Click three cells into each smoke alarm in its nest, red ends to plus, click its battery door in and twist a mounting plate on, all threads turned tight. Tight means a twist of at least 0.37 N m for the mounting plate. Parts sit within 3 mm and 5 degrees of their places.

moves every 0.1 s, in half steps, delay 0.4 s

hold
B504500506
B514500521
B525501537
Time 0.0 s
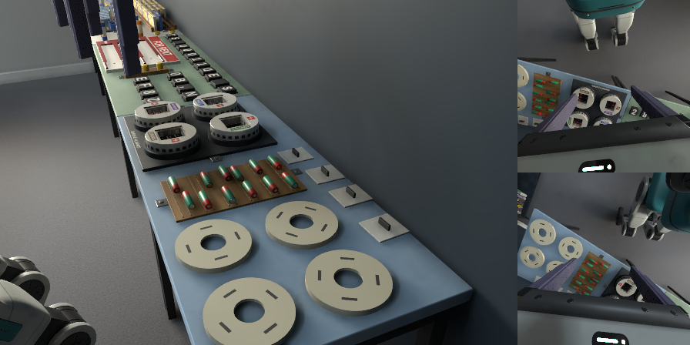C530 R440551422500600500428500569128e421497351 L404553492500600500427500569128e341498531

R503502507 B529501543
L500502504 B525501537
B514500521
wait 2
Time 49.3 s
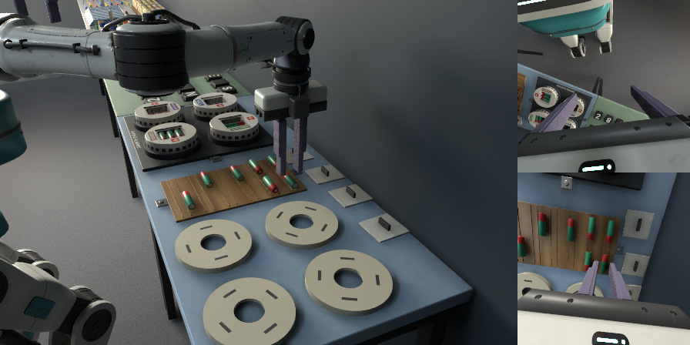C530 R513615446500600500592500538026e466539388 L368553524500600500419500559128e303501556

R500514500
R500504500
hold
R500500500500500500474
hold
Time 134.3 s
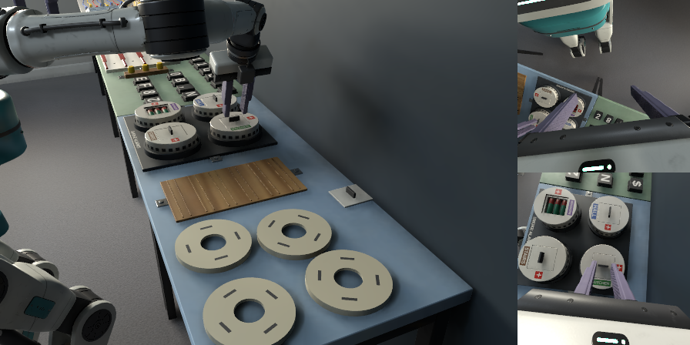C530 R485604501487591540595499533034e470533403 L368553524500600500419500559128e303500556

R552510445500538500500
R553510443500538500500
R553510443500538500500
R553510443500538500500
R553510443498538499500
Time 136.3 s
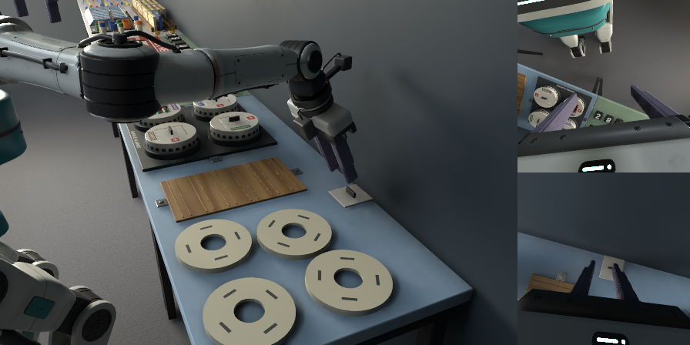C530 R542614436538591518542501409042e459542376 L368553523500600500419500559128e303500556

hold
R501522498
R500542496
R499534497
R500514500
hold
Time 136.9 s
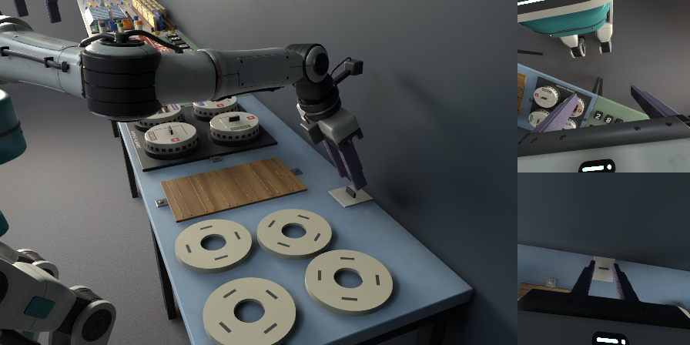C530 R543614435539590517539500408042e460542376 L368553524500600500419500559128e303500556

hold
R500500500500500500460
R500500500500500500460
R500500500500500500460
hold
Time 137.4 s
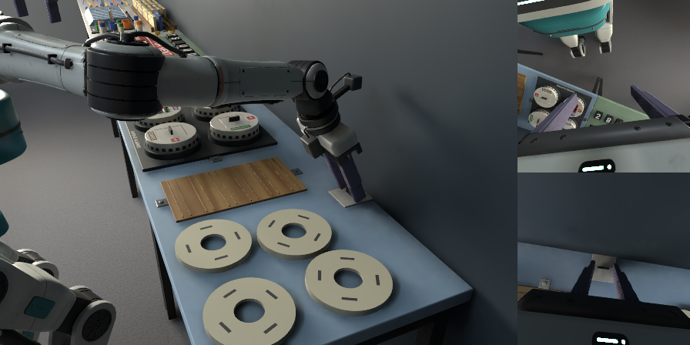C530 R543620434539591517539500408042e460542377 L368553524500600500419500559128e303500556

R500500500500500500467
hold
R499496502
R493478508
R481460516
R452464537
R428476557
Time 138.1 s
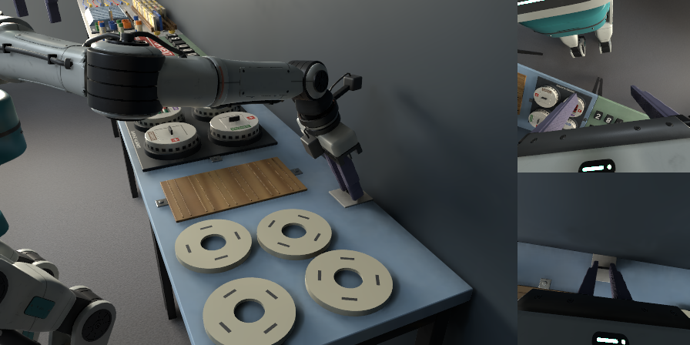C530 R543620434539591517539500408027e460542377 L368553524500600500419500559128e303500556

R417482569
R414484570
R415486568
R417486569
R416486571
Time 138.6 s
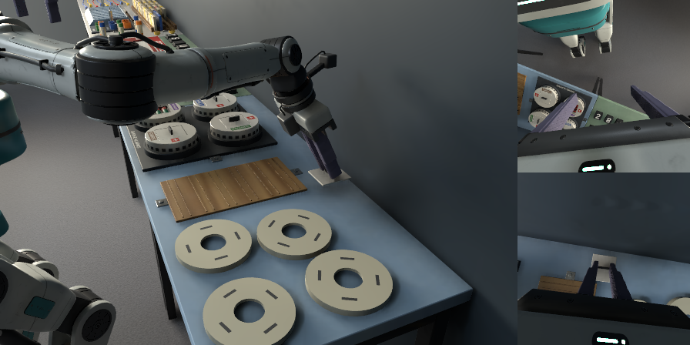C530 R526612448540590516539499408027e458542374 L368553524500600500419500559128e303500556

R416484571
R415486568
R415486568e526482553 Le500500500
R417486569e528476563
R417486569
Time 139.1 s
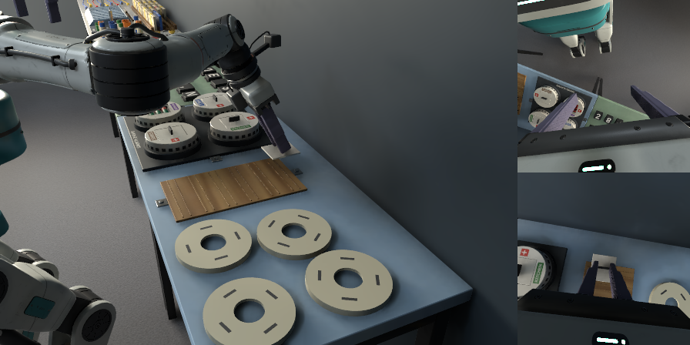C530 R505608465540590516539499408027e462541381 L368553524500600500419500559128e303500556

R414492570501502503500
R414492570
R414494570e514476602
R416496571
R416498571500500500500
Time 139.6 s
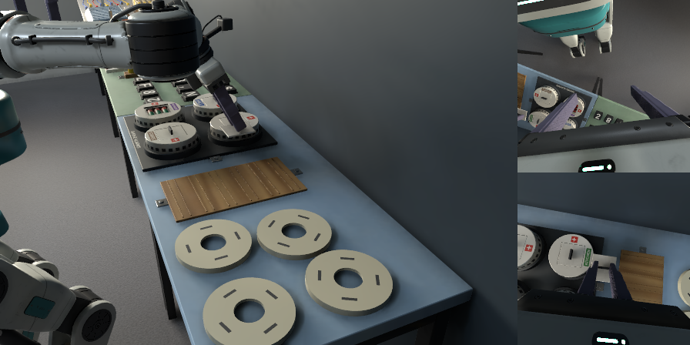C530 R482604484539590516539500408027e470536400 L368553524500600500419500559128e303500556

R414502570
R414504570
R416506571e471492611
R415508568
R418508567
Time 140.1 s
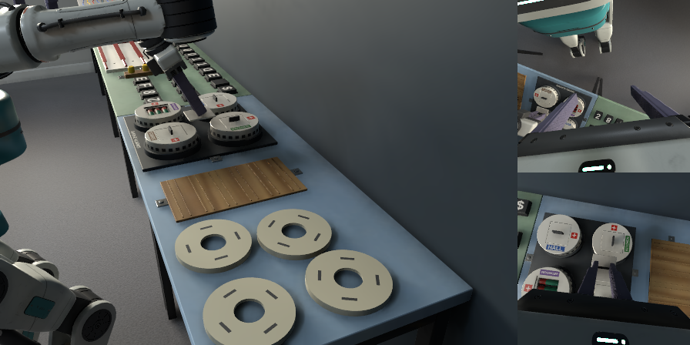C530 R458603504539591516538499408027e471531430 L368553524500600500419500559128e303500556

R431508557
R450506540502500501500
R473502521
hold
hold
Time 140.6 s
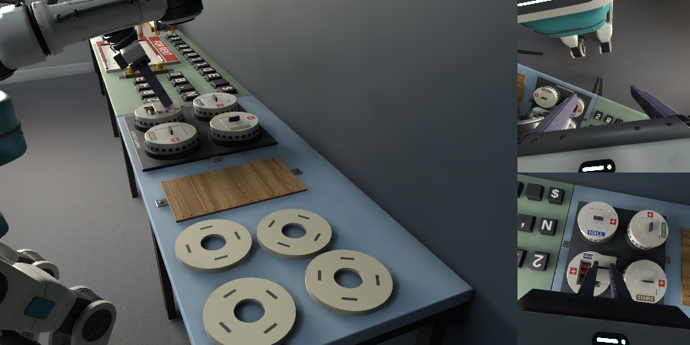C530 R435605522539591515538499408027e461531458 L368553524500600500419500559128e303501556

hold
R500512500
R500524500
R500524500
R500518500
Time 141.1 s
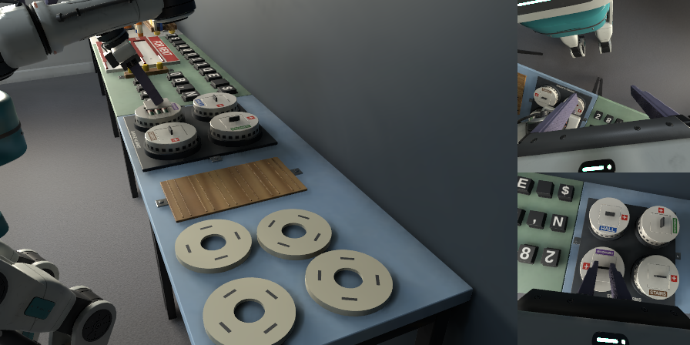C530 R432606524539591516538500408027e459532462 L368553524500600500419500559128e303501556

R502518501
R502520501
R504526500
R504530500
hold
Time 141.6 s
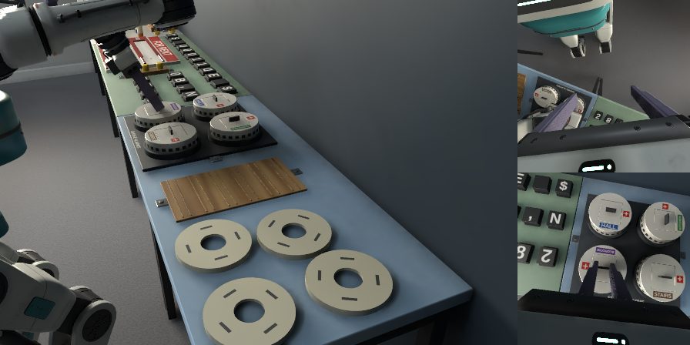C530 R432610525540590516538500407027e458534462 L368552523500600500419500559128e303501556

hold
R503516499
R500504500498500503510
R500502500498500503507
R500502500499500502500
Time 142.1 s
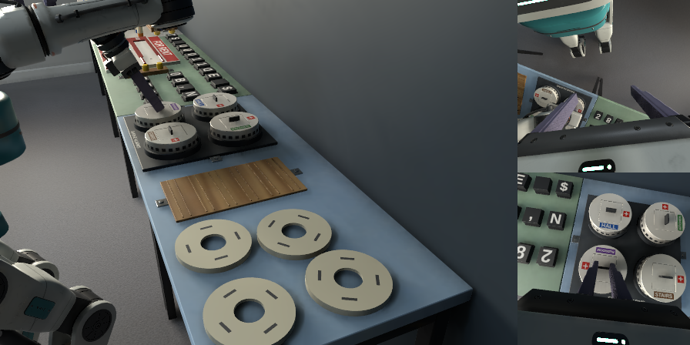C530 R432610525540590517538500407027e458535463 L368552523500600500419500559128e303501556

hold
R500496500
R500476496
R506458485
R525466454498496503500e530476446
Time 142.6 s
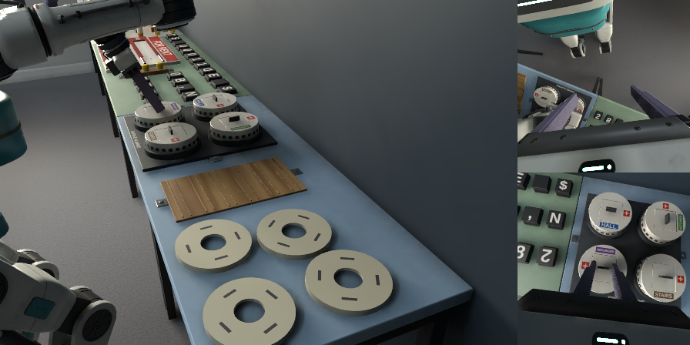C530 R432610525539590516538500407034e458535462 L368553524500600500419500559128e303501556

R543488421496494507524e548486408
R550500404498494508500e549498387
R552502401496494507500e541502377
R551502403495494509500
R550502401495494509500
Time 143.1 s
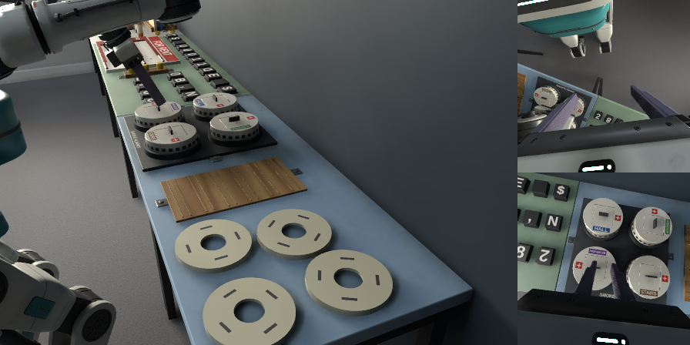C530 R437604515536592516540500409034e465530451 L368552524500600500419500559128e302500556

R551502400494494506500
R552504401494494506500
R551506403495494509500
R551508403495494509500
R551508400494496506500
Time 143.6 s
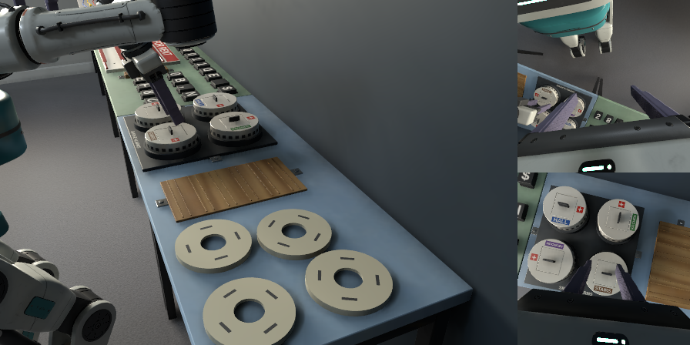C530 R451604487529595515546500411058e472534414 L368553524500600500419500559128e302501556

R544510398494494506500
R538512397494494506500
R533512394494494506500
R530512392494494506500e417530417
R528512391494494506500e416532431
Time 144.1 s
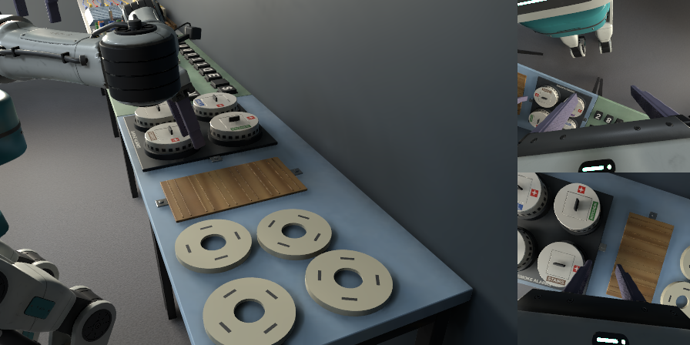C530 R465606460521597513552501414058e460541376 L368553524500600500419500559128e302501556

R525512392493494508500e418524439
R523512391493492508500e422516451
R523512391494492506500e426512460
R523512391494494506500e438508472
R523512391492494505500e446500477
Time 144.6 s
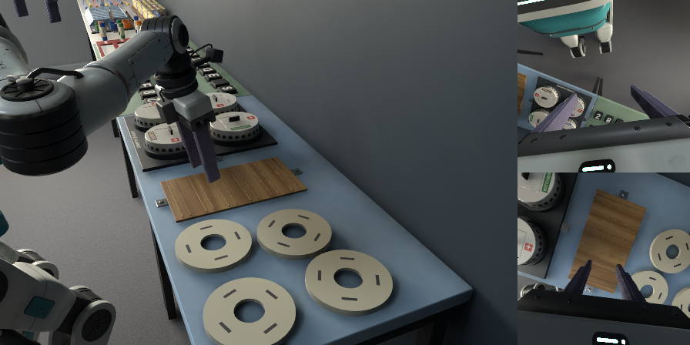C530 R473610430513599510556501417058e436549354 L368553523500600500419500559128e302500556

R523512391492494505500e455496482
R525510392494494506500e465498488
R525510392493492508500e475500492
R523512391491492507500
R523512395492494505500
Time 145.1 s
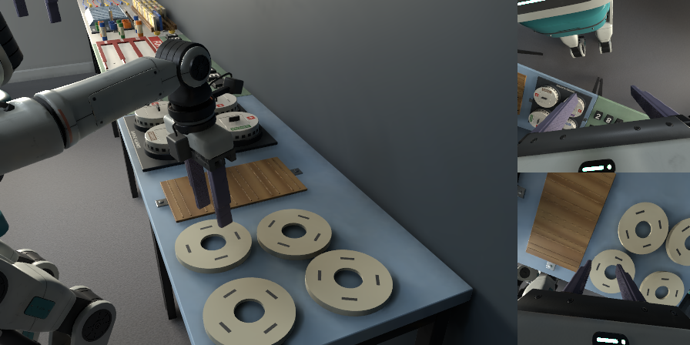C530 R480613400507600506562500421058e419551346 L368553524500600500419500559128e303501556

R520510412495496504500
R516506435496496502500e500500500
R509502466
hold
hold
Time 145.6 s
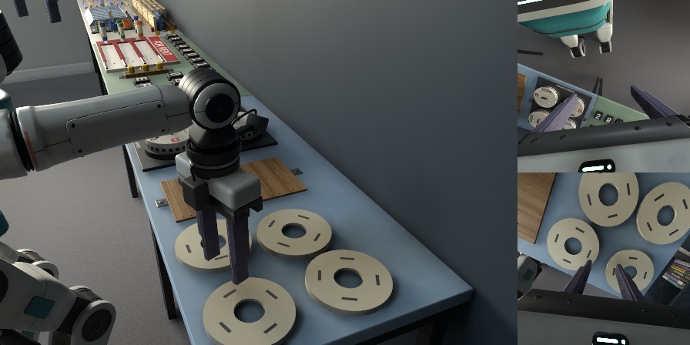C530 R486616371500600502566501425058e415549344 L368553524500600500419500559128e302500556

hold
hold
hold
R500518500
R500534500
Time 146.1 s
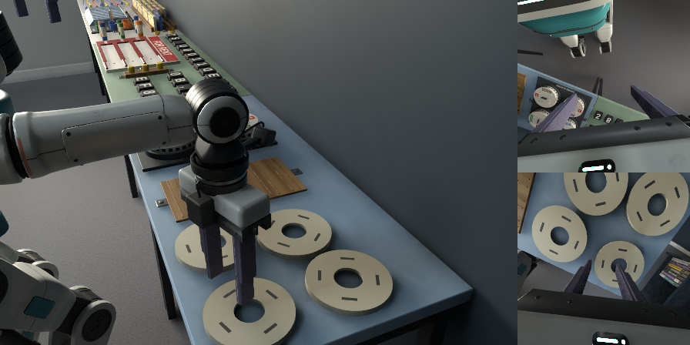C530 R487616367500600501567500426058e415549344 L368553524500600500419500559128e302500556

R500528500
R500514500
hold
hold
R500500500500500500495
hold
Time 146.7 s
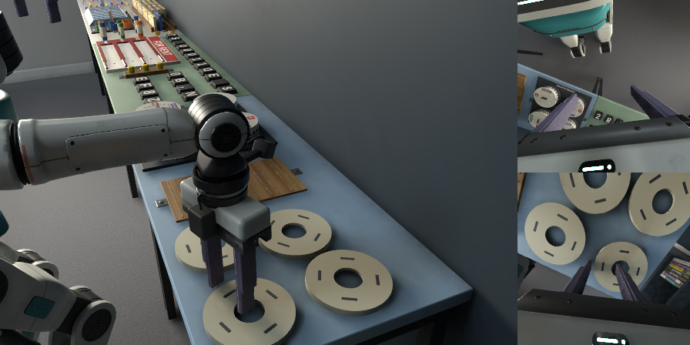C530 R487621367500600500567500426058e415550344 L368553523500600500419500559128e303500556

hold
hold
R500500500500500500495
hold
R500500500500500500495
hold
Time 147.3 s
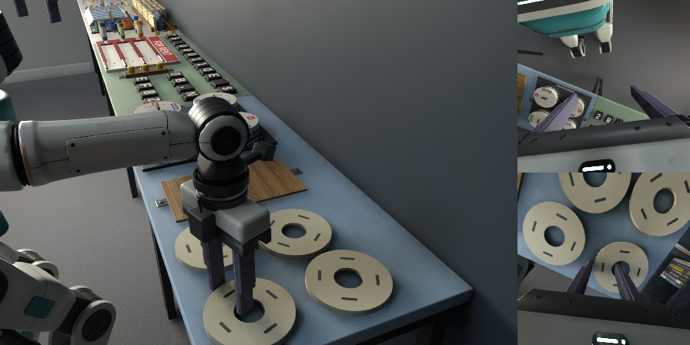C530 R487622367500600500567500426053e415550344 L368553524500600500419500559128e303500556

R500500500500500500495
hold
R499496502500498500495
R497478510500496500500
R491460523500494500500e498496499
R478466552499484502500e498500499
R466478584500476500500e508496502
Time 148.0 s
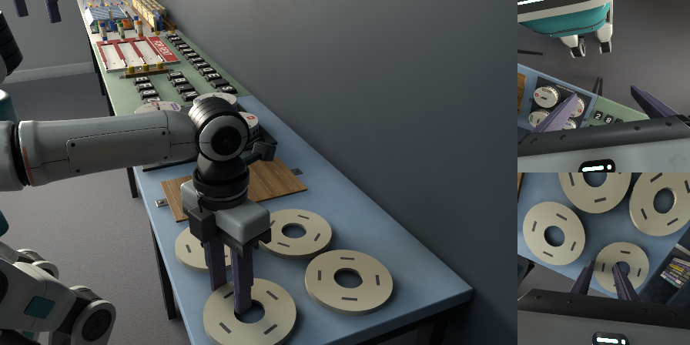C530 R487622367500600500567500426045e415550344 L368553524500600500419500559128e303500556

R462486598500472500500e516494505
R461486600500470500500e522496506
R461488600502470501500e530496509
R461488600502470501500e540498515
R461486600502470501500e550498521
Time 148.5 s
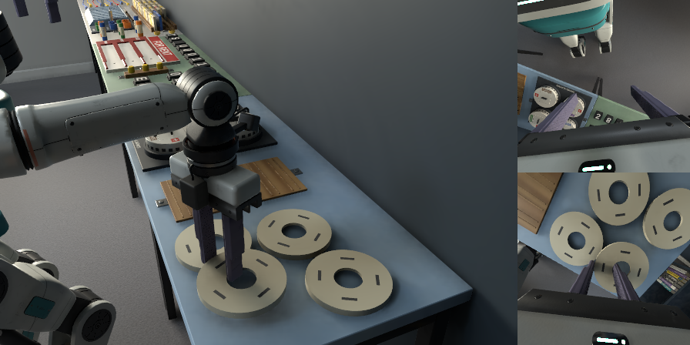C530 R481614381501600500577499436045e416548344 L368553524500600500419500559128e303501556

R461486600502470501500e557498525
R461488600502472501500e567492533
R461488600502472501500e575486542
R462486598502470501500e579490554
R462486598502470501500e581488563
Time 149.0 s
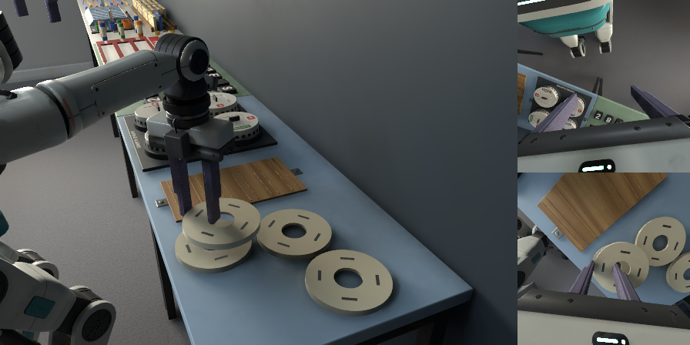C530 R470611409501600500592499461045e428548349 L368553523500600500419500559128e303500556

R459488599502470501500e582482573
R458488598500470500500
R456486597500472500500
R454488596502472501500
R451494597502470501500
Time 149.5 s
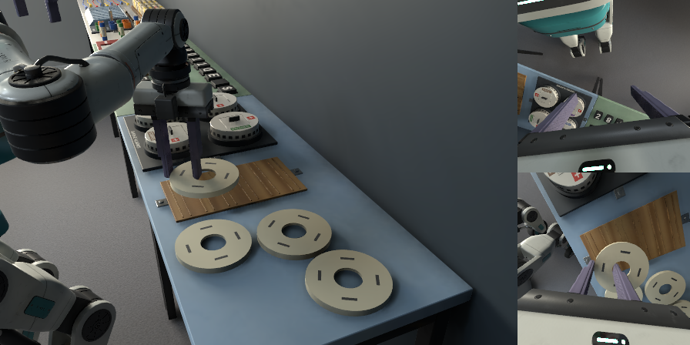C530 R459607436500600500599500488045e450544365 L368553523500600500419500559128e303500556

R451498597502470501500
R451500597502470501500e537480618
R453500593502472501500e525476615
R461500577503476499500
R472500555503482499500
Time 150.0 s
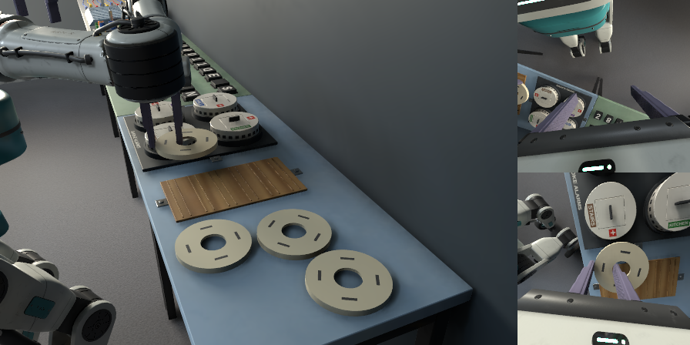C530 R446605463500600499599500517045e468538395 L368553523500600500419500559128e303500556

R487500530
R497500510
R500500500500500500500
hold
R500504500
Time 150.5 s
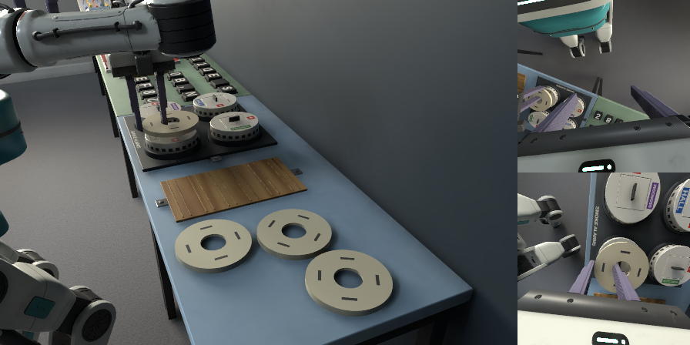C530 R436605484500600500593500538045e472534418 L368553524500600500419500559128e303500556

R500522500
R501540498
R500534500
R500518500500498500510
R500506500500498500506
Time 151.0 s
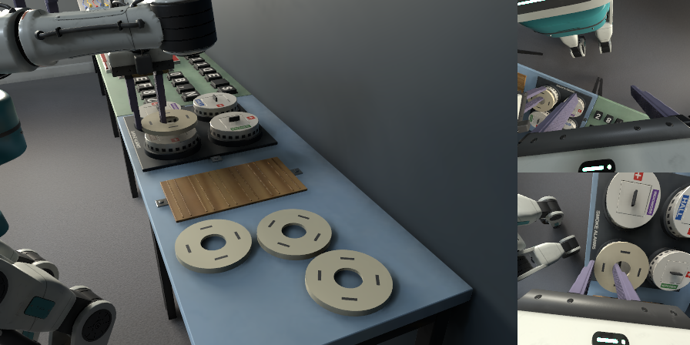C530 R436607484500600500593500538045e472535419 L368553524500600500419500559128e303501556

R500502500
hold
hold
hold
R500498500
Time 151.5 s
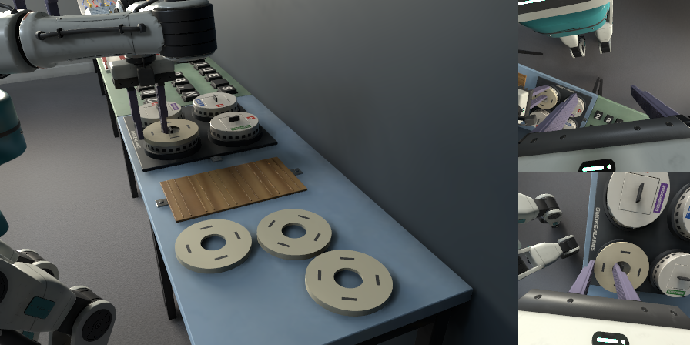C530 R436611484500600500592500539045e472537418 L368553523500600500419500559128e303501556

R500484500
R503470502
R523476509
R542490516500502500540
R545504518500502500540
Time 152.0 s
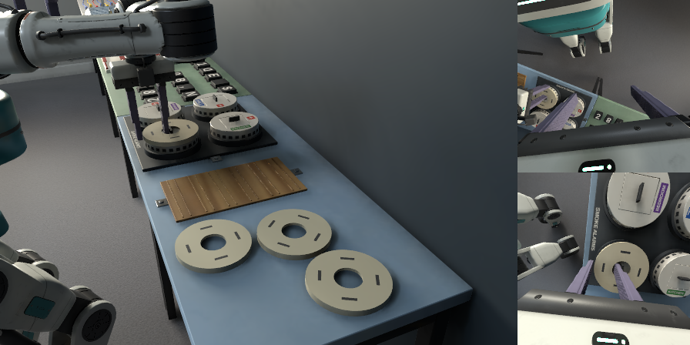C530 R436609484500600500592500539051e472537418 L368553524500600500419500559128e303501556

R537508515500500500540
R521506508500500500540
R506502501500500500539
hold
hold
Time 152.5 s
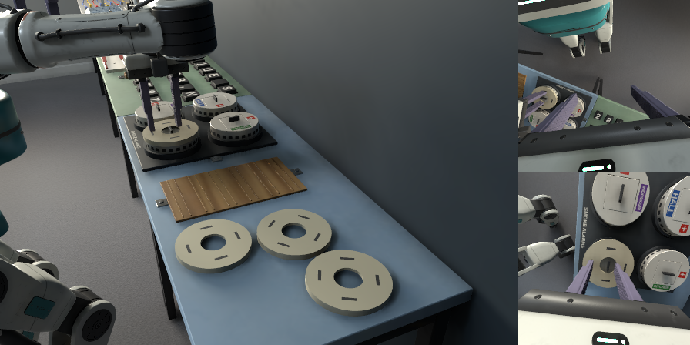C530 R445608488500600500592500538061e472537418 L368553524500600500419500559128e303501556

hold
hold
hold
R499508502
R502516501
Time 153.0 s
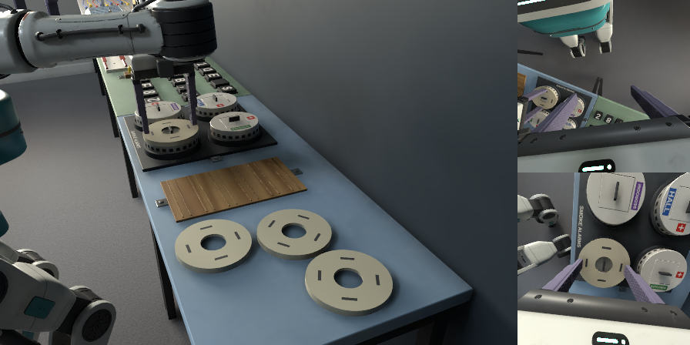C530 R446608488500600500592500538100e472537418 L368553524500600500419500559128e303501556

R500526500
R500530500500504500500
R500534500500530500500e500506504
R501534498500558500500e500506500
R501534498500578500500e500510500
R501534498500590500500e501514498
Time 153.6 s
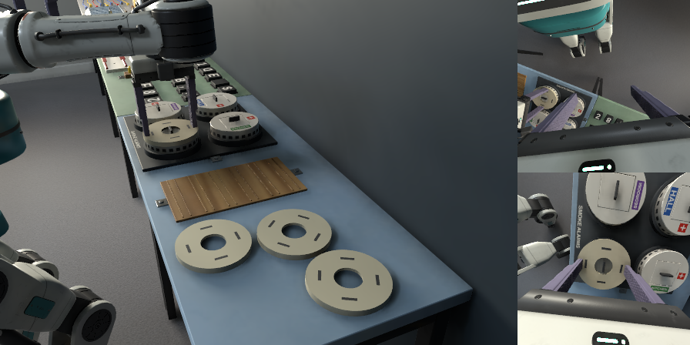C530 R446610488500600500593500537100e472538418 L368552523500600500419500559128e303500556

R500534500500594500500e501510498
R500534500500594500500
R500532500500586500500
R501532498500578500500
R501532498500568500500
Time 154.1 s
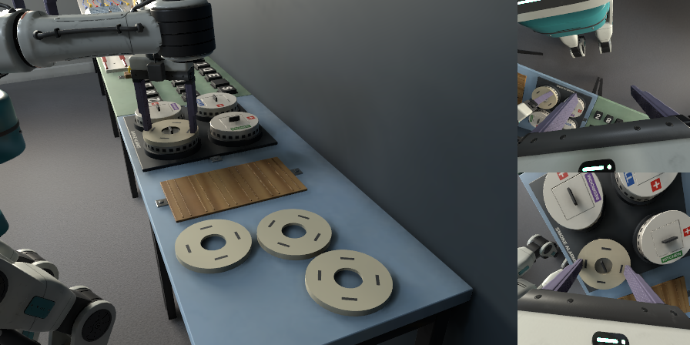C530 R446610488500600500594500466100e472537418 L368553523500600500419500559128e303501556

R500532500500556500500
R502536501500544500500
R503538499499532502500
R503540499499524502500
R501540498500518500500
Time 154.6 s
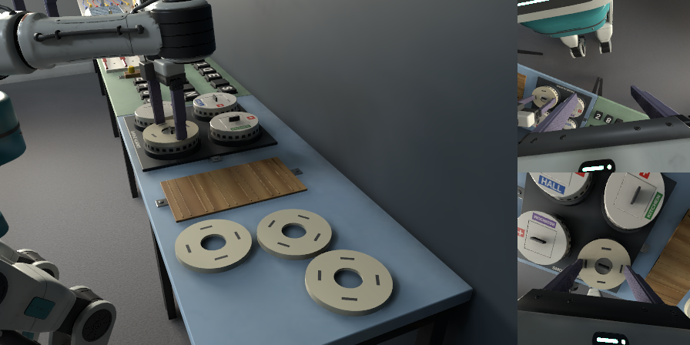C530 R446610488501600500552500415100e472538418 L368552523500600500419500559128e303501556

hold
hold
R501516498e500498496
R503494495e500490493
R510476471
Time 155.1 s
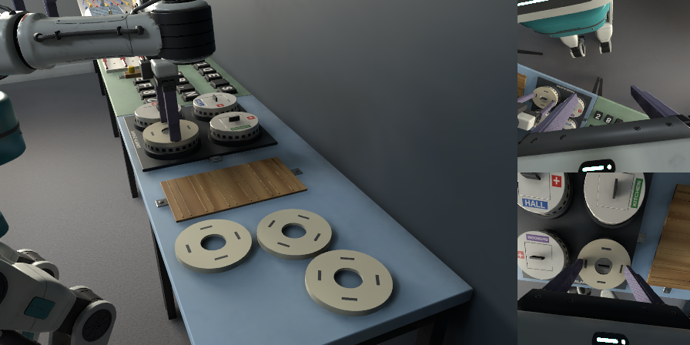C530 R446610488501600500536500407100e472538418 L368552523500600500419500559128e303501556

R518466443500502500460
R527476420500500500460
R534492404500500500460
R536504398500500500473
R536508398
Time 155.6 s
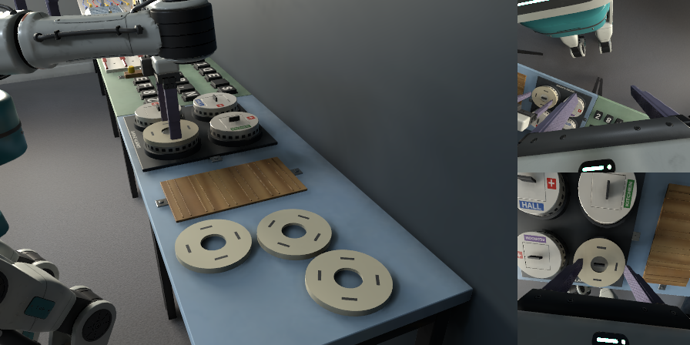C530 R448606482500600500535500406100e472536411 L368552524500600500419500559128e303501556

R536512398498498499500
R536518398
R536522398
R534522399500498500500e424516417
R534520399e420516424
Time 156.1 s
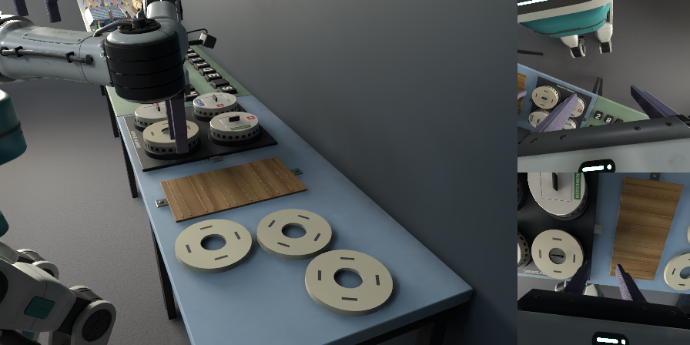C530 R458606454500600500536500407058e461541379 L368552524500600500419500559128e302501556

R534520399e422518439
R534522399497498501500
R535522402
R528518419
R520512440
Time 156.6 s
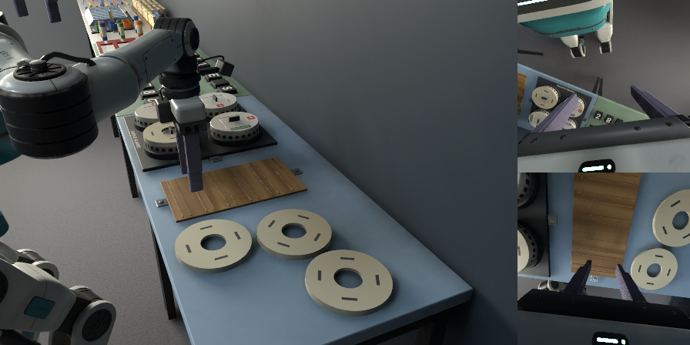C530 R467612426500600501537501407058e440545356 L368552523500600500419500559128e302500556

R511506469
R503502490
hold
hold
hold
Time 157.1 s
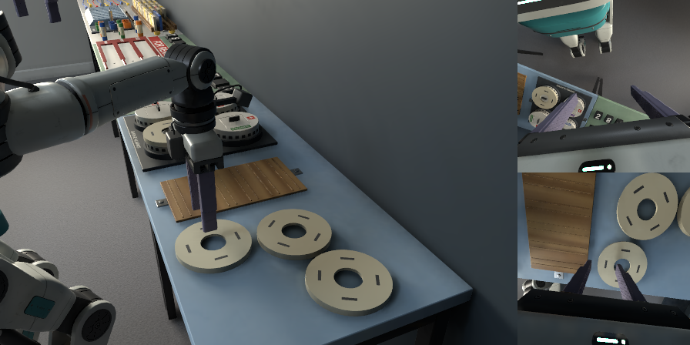C530 R474616407500600500538501407058e427545348 L368552523500600500419500559128e302500556

hold
hold
R499500502
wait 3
R501520498e498508499
R502534497
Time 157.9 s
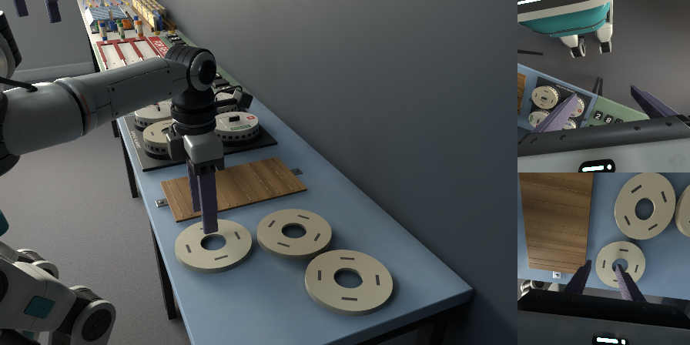C530 R474616407500600500538500407058e427545348 L368553524500600500419500559128e303500556

R502526497
R501512498
R500506500
hold
hold
R500500500500500500495
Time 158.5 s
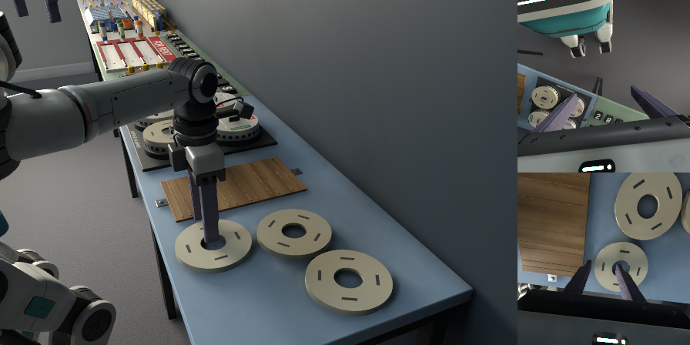C530 R474621407500600500538500407058e427546349 L368552524500600500419500559128e303500556

hold
hold
hold
R500500500500500500495
hold
R500500500500500500495
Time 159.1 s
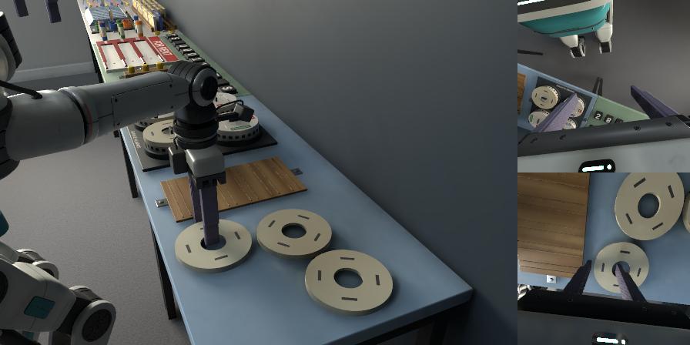C530 R474622407500600500538500407053e427546349 L368553524500600500419500559128e303500556

hold
R500500500500500500495
hold
R499496502500498500495
R495476509500496500500
